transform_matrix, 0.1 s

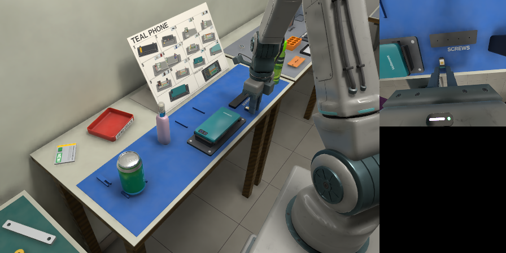R 361 -321 760, 0 1 -100, -10 -100 -1, 16. Base. Camera 120 431 1359, 41 -62 -67, -84 -55 0
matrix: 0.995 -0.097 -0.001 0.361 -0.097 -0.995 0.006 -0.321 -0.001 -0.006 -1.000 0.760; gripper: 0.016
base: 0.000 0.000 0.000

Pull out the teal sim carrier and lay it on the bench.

matrix: 0.995 -0.097 0.000 0.362 -0.097 -0.995 0.006 -0.321 -0.001 -0.006 -1.000 0.760; gripper: 0.026
